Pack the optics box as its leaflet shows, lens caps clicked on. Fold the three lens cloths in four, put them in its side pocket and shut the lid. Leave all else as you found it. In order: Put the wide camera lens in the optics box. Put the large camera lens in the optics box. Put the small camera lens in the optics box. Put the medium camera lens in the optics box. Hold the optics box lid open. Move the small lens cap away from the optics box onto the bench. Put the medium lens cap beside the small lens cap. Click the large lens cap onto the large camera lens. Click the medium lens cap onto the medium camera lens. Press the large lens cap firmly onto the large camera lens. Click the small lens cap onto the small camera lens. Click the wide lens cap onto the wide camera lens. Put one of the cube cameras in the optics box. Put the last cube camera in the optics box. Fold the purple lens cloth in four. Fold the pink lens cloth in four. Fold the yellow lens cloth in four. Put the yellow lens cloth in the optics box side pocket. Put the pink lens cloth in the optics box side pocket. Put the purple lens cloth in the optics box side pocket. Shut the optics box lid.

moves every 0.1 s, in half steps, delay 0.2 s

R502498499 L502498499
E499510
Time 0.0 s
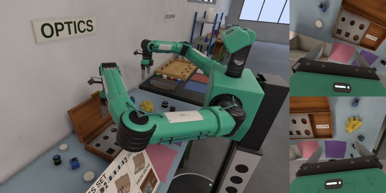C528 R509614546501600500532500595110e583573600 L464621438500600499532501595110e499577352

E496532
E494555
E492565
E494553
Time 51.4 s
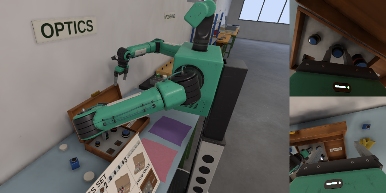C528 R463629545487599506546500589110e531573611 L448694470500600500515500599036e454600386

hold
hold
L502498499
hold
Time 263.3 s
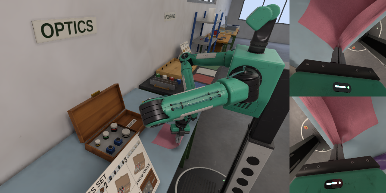C528 R587688503500600500433500574001e589592586 L564688460500600500600500509002e515589394

hold
R492494506502500504500 L495494503502500504500
R481490510504502507500 L484490508505500509500
R470488516506502511500 L472488515507500512500
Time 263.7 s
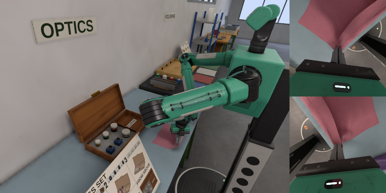C528 R587688504499600500433500574001e589592586 L563688460500600500600500509002e515589394

R462488522507502514500 L462488522507500514500
R453490527509502518500 L453492527508500516500
R450496529509502518500 L450496529508500516500
R450502529508502516500 L450502529509500518500
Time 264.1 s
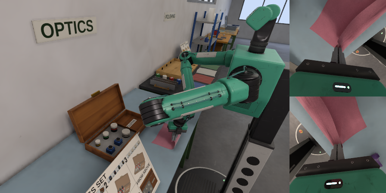C528 R579686507490599505434490575001e589589587 L556686464491599505599509510002e515588394

R449508527508502516500 L449510527509500518500
R452516525508502516500 L454516524508500516500
R458522524507502517500 L458520524508500516500
R466526520506502515500 L466524520507500514500
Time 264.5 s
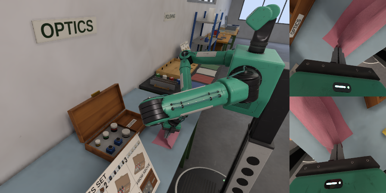C528 R567687513478597512438477575001e588587587 L544687470478597512597521511002e515588394

R473526517506502511500 L473526517506500511500
R481526510504502507500 L481526510504500507500
R486524507501502506500 L488526507
R494522506 L494522506501500502500
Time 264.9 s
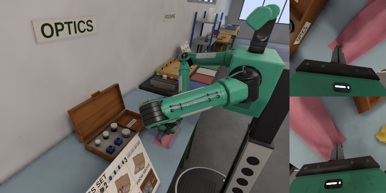C528 R559693518470594516441468574001e588590585 L537693474470594516595529512002e516592396

R499518503500502500500 L499518503
R502510499500502500500
R502502499 L502502499
hold
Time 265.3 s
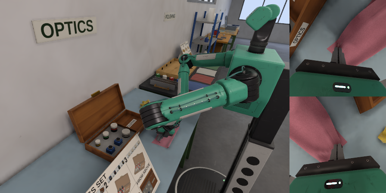C528 R558698518469593517443467575001e588593584 L535698475469594517595530512002e516595397

hold
hold
R503504501493500488500 L503502501492500489500
R502508504486500473517 L500508500484500474517
R496508509484500470500 L492508502484500470500
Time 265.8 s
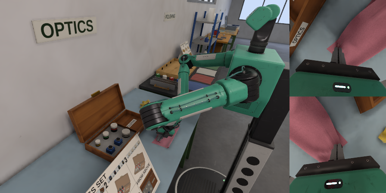C528 R558698518468593517443467575001e588594584 L535699475469594517595529512002e516595397

R492506515485500472538 L488504502485500472523
R491502518487500480500 L483500498488500477500
R491496518491500487500 L483498498493500486500e492476515
R495488512495500491500 L487488498495500491500
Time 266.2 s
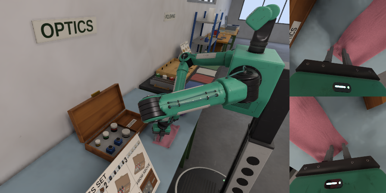C528 R557700520489599507438488578038e589591586 L533700475488599506599511510038e514589402

R497478508497502495500 L496478500497496495500
R499466512498510496500 L505468497499484498500
R499458516499520498500 L513464495499470498500
R498456522500524500500 L517468493501464497500
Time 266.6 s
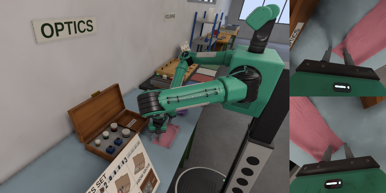C528 R555698523497600502438497579039e590588589 L530698474497600502599503511039e513585404

R499458528500522500500 L517474493501464497500
R498460530499522498500 L516480496499464498500
R497460533497524499500 L516484496499464498500
R498464535498524501500 L516488496500464500500
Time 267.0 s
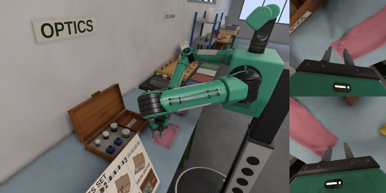C528 R554689527498600502452497587039e593582594 L532692473498600502594501535039e513583399

R496466536500522500497 L515492494500464500500
R496470536499522498500 L515496494501462497500
R497476533499524498500 L515500494501462497500
R496482531499524498500 L517504493499464498500
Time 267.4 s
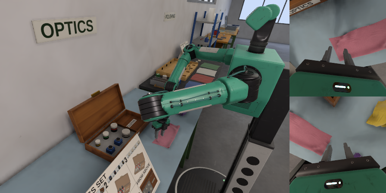C528 R553681535498600501468499595038e598577600 L535689472498600501580501560039e514585396

R497484529500522500500 L516504496499464498500
R499486523500522500500 L516508496499464498500
R500490518497522499500 L515508494500466500500
R501496511 L510504497502480499500
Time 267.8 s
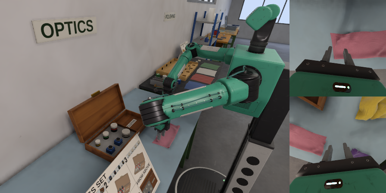C528 R552677542500600501485499599036e602575605 L539690471500600500560500580039e515588393

R502498504500504500500
hold
hold
L505522502e498508517
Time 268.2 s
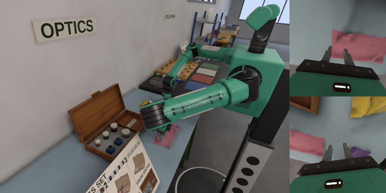C528 R551676545500600500496500600036e604575606 L540691470501600501546499589039e516591392

L509544504
L506542503
L504530503
L503520501
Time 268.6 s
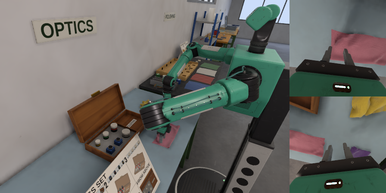C528 R551676545500600500496500600036e604575606 L541696471501600501546499589039e516593395

L504516498
hold
hold
hold
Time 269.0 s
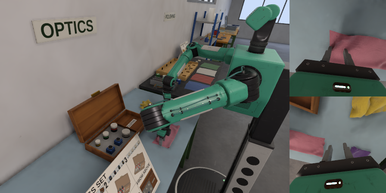C528 R551676545500600500496500600036e604575606 L541701471501600501546499589039e517596396

L504504503500500500493
L505504504500500500490
L505504504502500499494
L506504503502498499490
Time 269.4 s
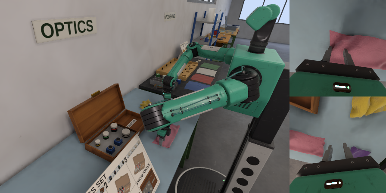C528 R551676545500600500496500600036e604575606 L541701471500600501546499589033e517596397

L507504505
L507504505500500500496
L506504506
L506504506499500498494
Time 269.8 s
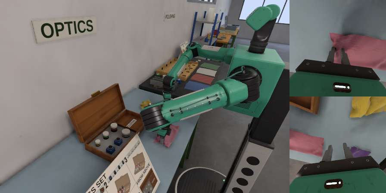C528 R551676545500600500496500600036e604575606 L542701472500600501546499589020e517597397

L506504506
L505504504502500499497
L505504504
L506504503
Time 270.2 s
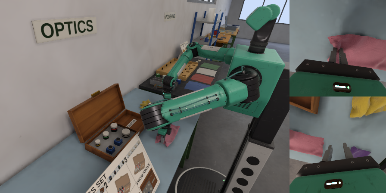C528 R551676545500600500496500600036e604575606 L543702474501600500546499589010e517597399

L506504503
hold
L504504503
hold
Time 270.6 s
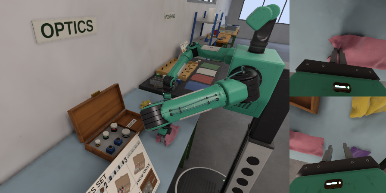C528 R551676545500600500496500600036e604575606 L543701475501600501546499589006e517598399

hold
hold
L504494498498500501500
L504482500
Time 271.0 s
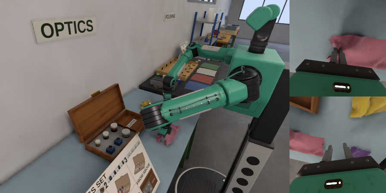C528 R551676545500600500496500600036e604575606 L543701475501600501546499589006e517598400

L502466499498500501495
L500454496
L499446494
L497438490
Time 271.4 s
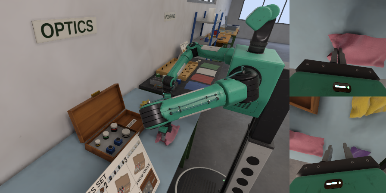C528 R551676545500600500496500600036e604575606 L543696475500600500546500589002e516596399

L495432487
L494430485
L491428480e499452469
L489428474
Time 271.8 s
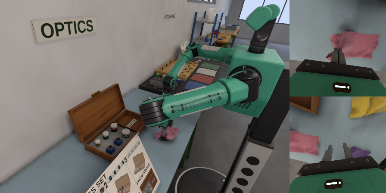C528 R551676545500600500496500600036e604575606 L542683472500600500546500589002e515588394

L487430471
L485432467
L482434462
L482440457
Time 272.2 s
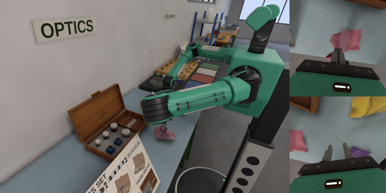C528 R551676545500600500496500600036e604575606 L539667467500600500546500589002e516578385

L480444454
L477446453
L477452456
Re500502500 L477460456e532476449
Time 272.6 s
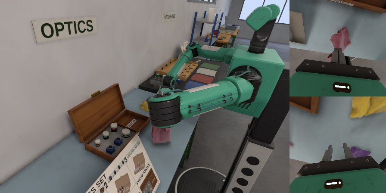C528 R551676545500600500496500600036e604575606 L534654457500600500546500589002e522571371

L480470458
L483476464500502500500
L486484469
L490490476
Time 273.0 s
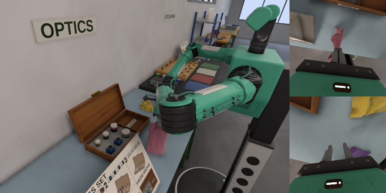C528 R551676545500600500496500600036e604575606 L529646447500600500546500589002e529566359

L496494488
hold
hold
hold
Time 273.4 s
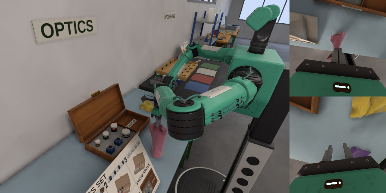C528 R551676544500600500496500600036e604575606 L527644443500600500546500589002e534566353

hold
hold
hold
hold
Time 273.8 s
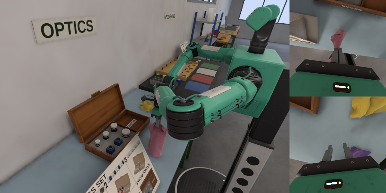C528 R551676545500600500496500600036e604575606 L527645443500600500546500589002e534566354

hold
hold
hold
hold
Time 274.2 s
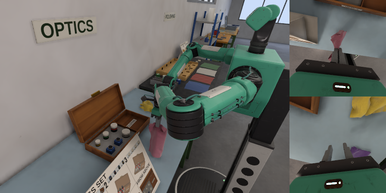C528 R551676545500600500496500600036e604575606 L527645443500600500546500589002e534566354

hold
hold
hold
hold
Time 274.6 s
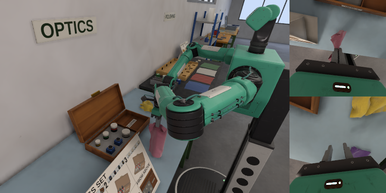C528 R551676545500600500496500600036e604575606 L527645443500600500546500589002e534566354

hold
L505504504
L507512510
L513518520
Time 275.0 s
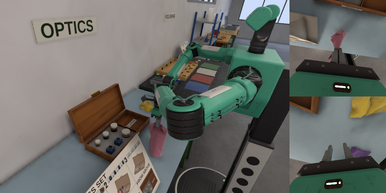C528 R551676545500600500496500600036e604575606 L527645443500600500546500589002e534566354

L518520529
L520520534
L522520538
L524522542
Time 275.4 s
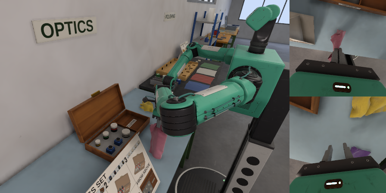C528 R551676545500600500496500600036e604575606 L529649448500600500546500589002e530567358

L526524545e465508562
L526528545
L526532545
L529536546
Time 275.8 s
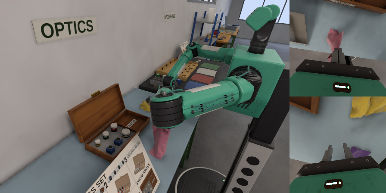C528 R551676545500600500496500600036e604575606 L534655458500600500546500589002e523569369

L527540547
L526542545
L526544545
L526546545
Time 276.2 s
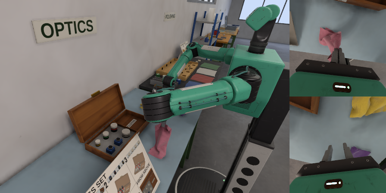C528 R551676545500600500496500600036e604575606 L539664468500600500546500589002e517574383

L528546544
L526546545
L525544543e495532564
L524542542500498500500
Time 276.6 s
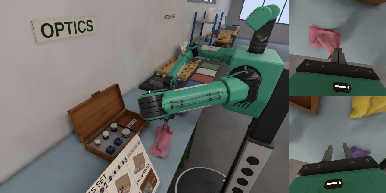C528 R551676545500600500496500600036e604575606 L545674478500600500547500589002e514583397

L523540540
L521534536
L520528533
L516518526
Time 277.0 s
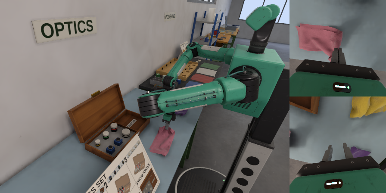C528 R551676545500600500496500600036e604575606 L550684487500600500546500589002e513590410

L512512519
L507504510
L504500503
hold
